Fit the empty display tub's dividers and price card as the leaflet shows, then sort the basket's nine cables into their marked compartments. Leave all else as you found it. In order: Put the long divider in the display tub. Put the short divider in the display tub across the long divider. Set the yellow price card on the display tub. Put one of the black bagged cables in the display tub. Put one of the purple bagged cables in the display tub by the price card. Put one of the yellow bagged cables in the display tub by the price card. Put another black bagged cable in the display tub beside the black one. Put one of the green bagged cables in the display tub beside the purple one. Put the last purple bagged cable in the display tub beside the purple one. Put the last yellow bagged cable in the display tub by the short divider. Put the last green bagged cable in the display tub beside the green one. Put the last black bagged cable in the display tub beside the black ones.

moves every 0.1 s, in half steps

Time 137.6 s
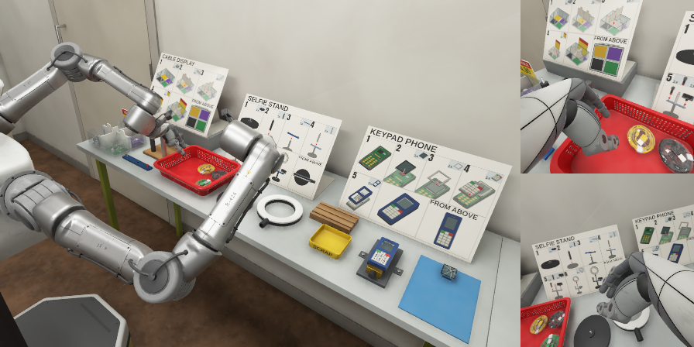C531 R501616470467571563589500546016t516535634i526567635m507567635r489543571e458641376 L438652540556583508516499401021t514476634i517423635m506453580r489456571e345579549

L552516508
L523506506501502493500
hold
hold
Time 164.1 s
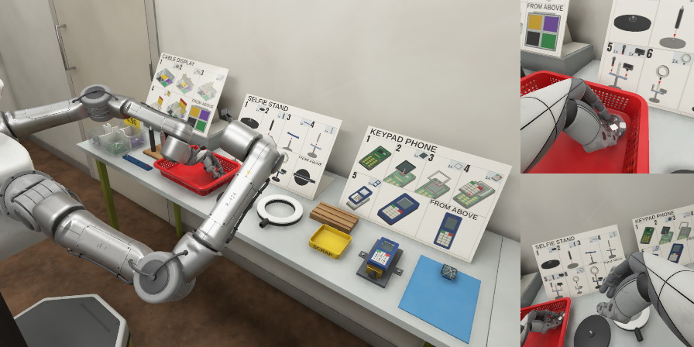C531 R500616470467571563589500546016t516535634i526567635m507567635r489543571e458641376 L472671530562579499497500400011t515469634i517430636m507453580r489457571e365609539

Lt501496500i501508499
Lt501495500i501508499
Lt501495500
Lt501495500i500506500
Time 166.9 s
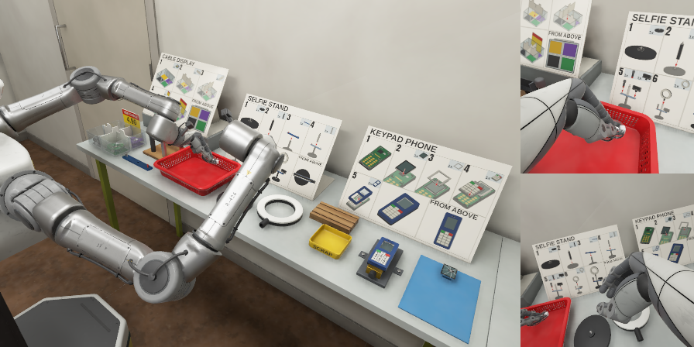C531 R500616470467571563589500546016t516535634i526567635m507567635r489543571e458641376 L462654532562579499497500400000t517459635i518442636m507452568r489453560e356595546

Lt502478492
L493496499t502478492
L469492502499498501500t502478492
L442486506500496503500t502478492
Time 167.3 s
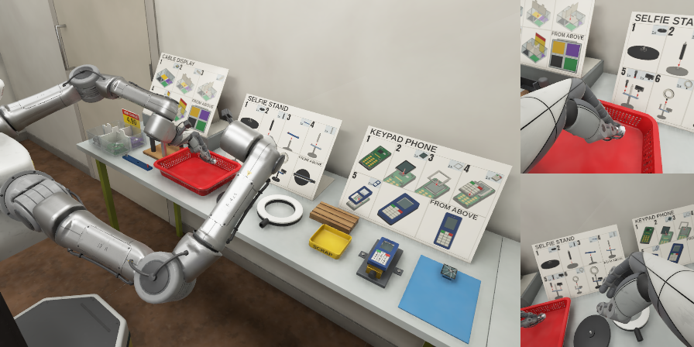C531 R501617470467571563589500546016t516535634i526567635m507567635r489543571e458641376 L459653532561579499498500400000t517459635i518442636m507452568r489453560e355595547

L416478509499494504500t502478492
L399476509499492507500t502478492
L390474510499490507500t502478492
L390474510499490507500t502478492
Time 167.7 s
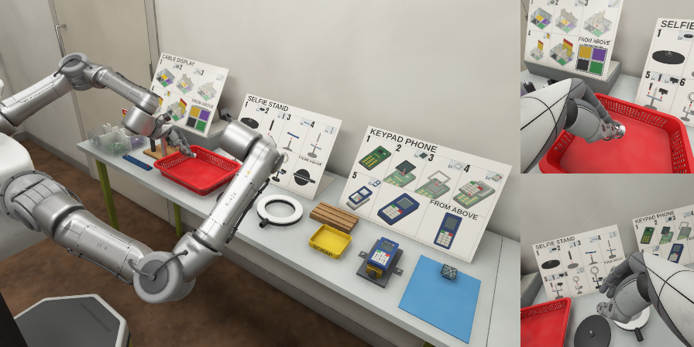C531 R500616470467571563589500546016t516535634i526567635m507567635r489543571e458641376 L438648534559581502504499400000t517459635i518442636m507452568r489453560e344587555

L390474510500492508500t502478492
L391476512498492510500t502478492
L391478517498490510500t502478492
L392482524497490508500t502478492
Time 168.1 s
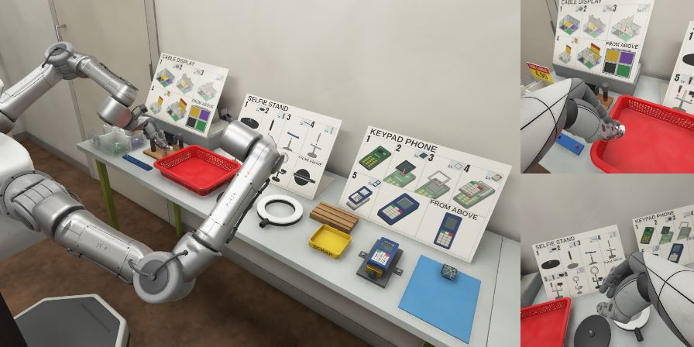C531 R501616470467570563589500546016t516535634i526567635m507567635r489543571e458641376 L416644537555584504510499400000t517459635i518442636m507452568r489453560e331580562

L395486536497490508500t502478492
L399488546498490510500t502478492
L403492555498488510500t502478492
L407496563498488510500t502478492
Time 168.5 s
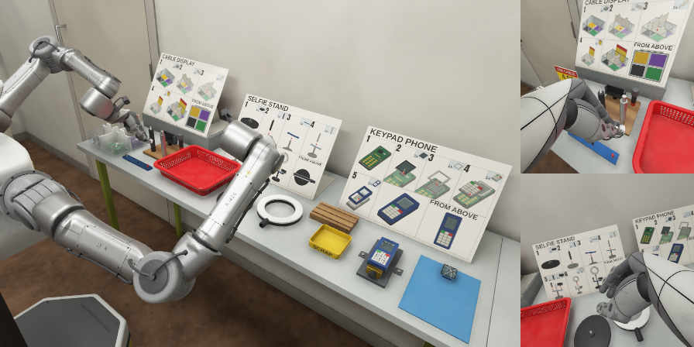C531 R500616470467571563589500546016t516535634i526567635m507567635r489543571e458642376 L396642547550586507517498402000t517459635i518442636m507452568r489453560e315577570

L409498567498490510500t502478492
L409500567498490510500t502478492
L409500567500488508500t502478492
L410500565500488508500t502478492
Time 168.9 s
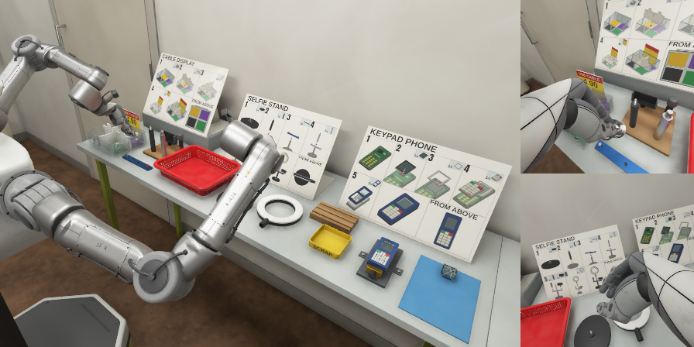C531 R500616470467571563589500546016t516535634i526567635m507567635r489543571e458642376 L378642561544589510525498403000t517459635i518442636m507452568r489453560e295578576

L410500565500488508500t502478492
L410502565497490508500t502478492
L409502564497490508500t502478492e400510500
L409504564500490508500t502478492
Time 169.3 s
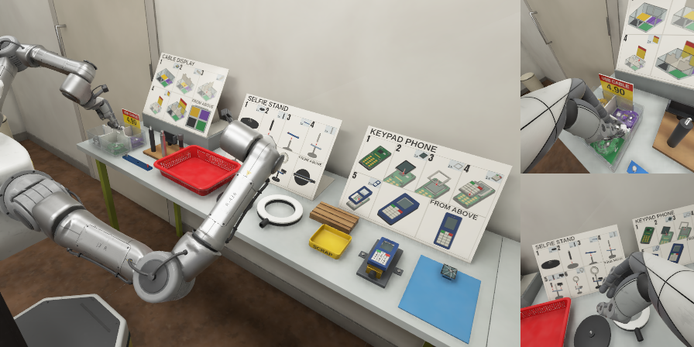C531 R500616470467571563589500546016t516535634i526567635m507567635r489543571e458642376 L359643575539592511531498405000t517459635i518442636m507452568r489453560e273580578

L410504563500488508500t502478492
L412506561499488507500t502478492
L417522558499490507500t502478492
L426538550500492506500t502478492
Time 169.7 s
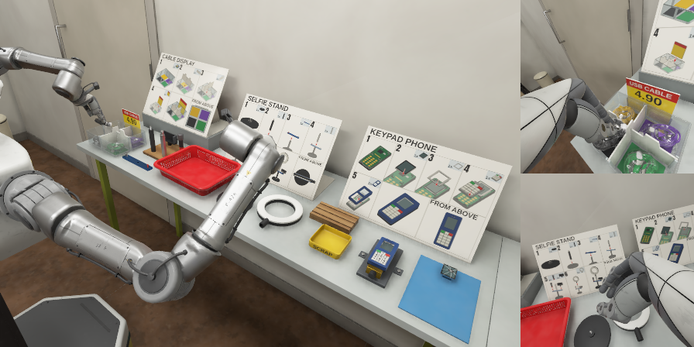C531 R500616470467571563589500546016t516535634i526567635m507567635r489543571e458642376 L342647588533593513538499408000t517458635i517442636m507452568r489453560e254585577

L454558531500494506500t502478492
L481568513t502479492e503520511
L497560500t502479492
L499542499t502479492
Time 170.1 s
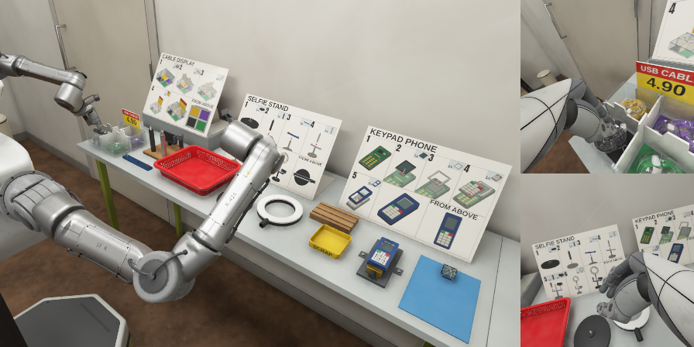C531 R501617470467571563589500546016t516535634i526567635m507567635r489543571e458642376 L338659591531594513540500408000t517458635i517441636m507452568r489453560e251590578

L497520497t502479492
L496508499t502479492
Lt502479492
Lt502479492
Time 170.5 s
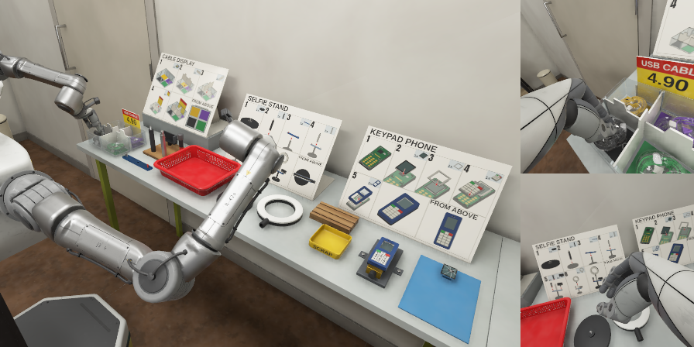C531 R500616470467571563589500546016t516535634i526567635m507567635r489543571e458642376 L338661590531594514540500408000t517458635i517441637m507452568r489453560e252591579

Lt502480493
L499496499t501487495i503516494m500500503r500501502
L497494500t499500498i500501498m500501506r500503507
Lt499510499i499491499m500501511r500502506
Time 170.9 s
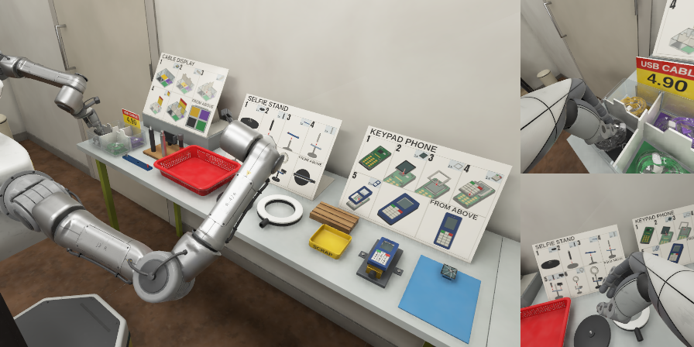C531 R501616470467571563589500546016t516535634i526567635m507567635r489543571e458642376 L338661590531594514540500408000t517459634i518441636m507452572r489456565e252591579

Lt498511500i498488499m500501508r500502508
Lm500501504
Lt499504500i499496500m499500502
Lt500499500i500501500
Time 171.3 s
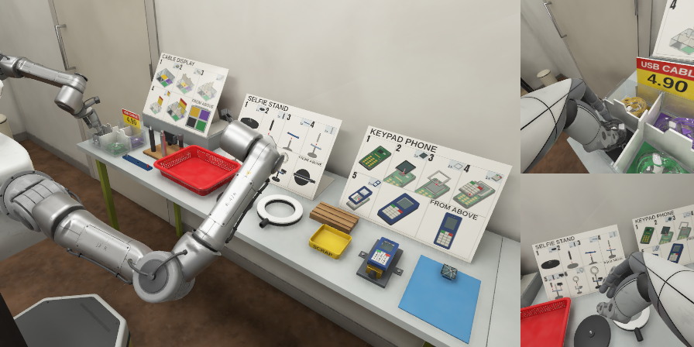C531 R501616470467571563589500546016t516535634i526567635m507567635r489543571e458642376 L338661591531594514540500408011t515469634i516430635m507453579r489457571e252591578

L499484499t500502500i500498500r500500501
L499460499t499506500i500494500
L496434499501502499500t499509500i500491500
L493414499500506497500t499510500i500489500
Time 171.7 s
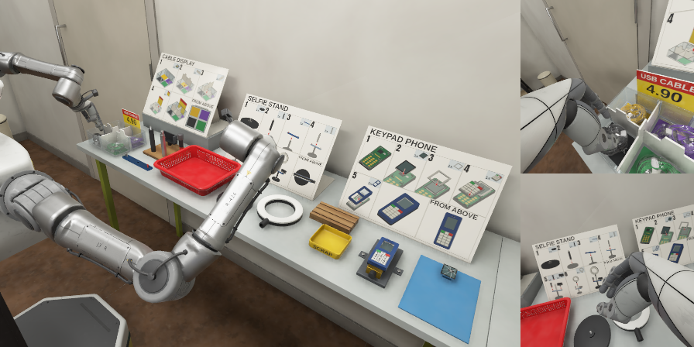C531 R501616470467571563589500546016t516535634i526567635m507567635r489543571e458642376 L338651590532594514539500408021t514476634i517423635m506453580r489457572e250588577

L486410497501514493500t498510500i499489500
L479414496503522489500t499510500i500490500
L472422494503528486500i500494500
L472428494503530486500
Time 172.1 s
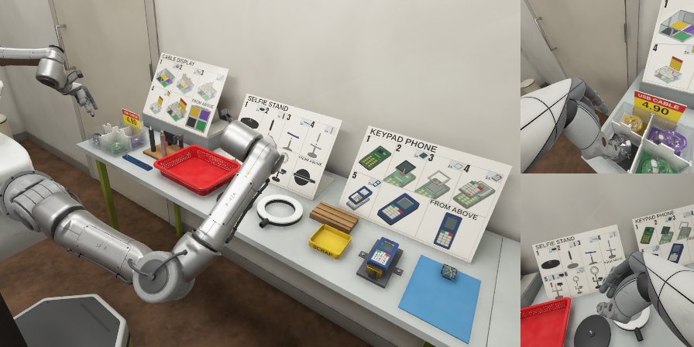C531 R500616470467571563589500546016t516535634i526567635m507567635r489543571e458642376 L334634589540591509524499403038t513486634i516412635m506453580r489457572e236587569

L475438494503528489500
L479450496502524490500
L486468497501514493500
L493486499501506496500
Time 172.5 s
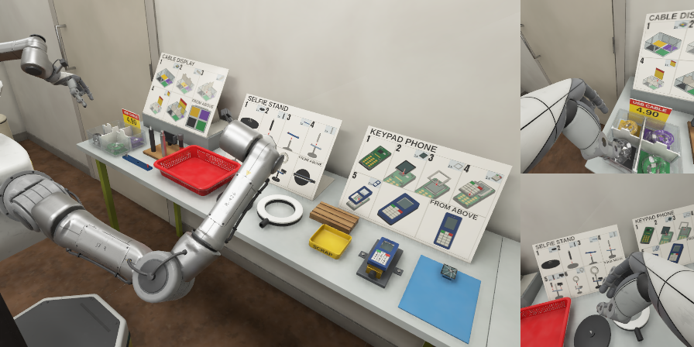C531 R500616470467571563589500546016t516535634i526567635m507567635r489543571e458642376 L331625588546589505510500401038t512487634i516412635m506453580r489457572e224590562

hold
hold
hold
hold
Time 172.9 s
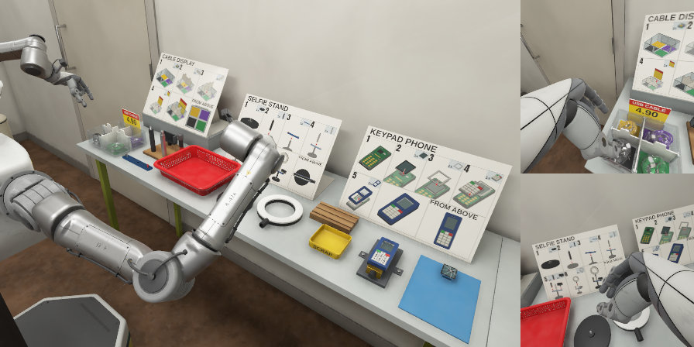C531 R501616470467571563589500546016t516535634i526567635m507567635r489543571e458642376 L331625588547588505510500400038t512487634i516412635m506453580r489457572e223590562

hold
hold
hold
hold
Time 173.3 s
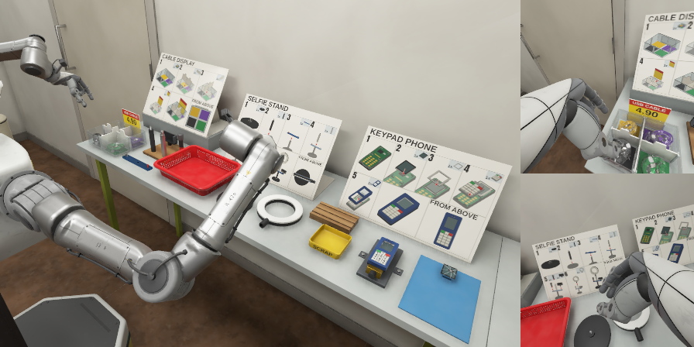C531 R500616470467571563589500546016t516535634i526567635m507567635r489543571e458642376 L331625588547588505510500400038t512487634i516412635m506453580r489457572e223590562

done
